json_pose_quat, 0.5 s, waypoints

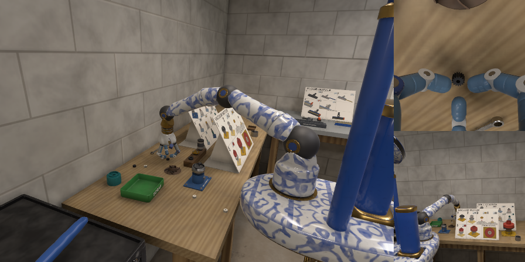R 674 -187 881, 7 -12 -99, 98 21 4, 22, tips 0 -19 132, 17 9 132, -16 9 133. Base. Camera 106 794 1416, 36 -87 -32, -92 -39 3
{"arm": {"position": [0.674, -0.187, 0.881], "rotation": [0.065, 0.630, 0.774, -0.027], "gripper": 0.022, "thumb": [0.000, -0.019, 0.132], "index": [0.017, 0.009, 0.132], "middle": [-0.016, 0.009, 0.133]}, "base": [0.000, 0.000, 0.000]}

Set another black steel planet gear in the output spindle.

{"arm": {"position": [0.674, -0.186, 0.885], "rotation": [0.000, 0.631, 0.776, -0.004], "thumb": [0.000, -0.019, 0.133], "index": [0.016, 0.009, 0.132]}}
